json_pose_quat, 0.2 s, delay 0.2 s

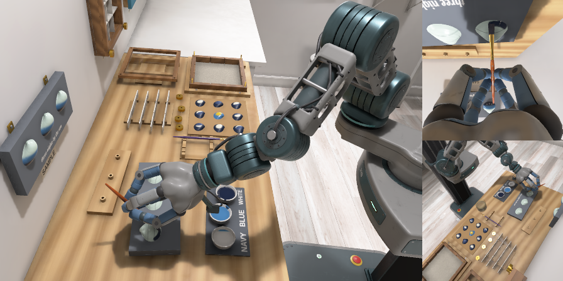R 710 186 108, 82 9 -56, 33 73 60, 13, tips 0 -15 157, 15 0 157, 0 17 157, -15 0 157. Base. Camera 563 620 670, 1 -77 -64, -99 -7 8
{"arm": {"position": [0.710, 0.186, 0.108], "rotation": [0.419, 0.304, 0.830, 0.210], "gripper": 0.013, "thumb": [0.000, -0.015, 0.157], "index": [0.015, 0.000, 0.157], "middle": [0.000, 0.017, 0.157], "ring": [-0.015, 0.000, 0.157]}, "base": [0.000, 0.000, 0.000]}

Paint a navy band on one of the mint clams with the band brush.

{"arm": {"position": [0.721, 0.164, 0.107], "gripper": 0.000, "thumb": [0.000, -0.008, 0.153], "index": [0.002, -0.002, 0.151], "middle": [0.001, 0.007, 0.152], "ring": [-0.003, -0.002, 0.152]}}
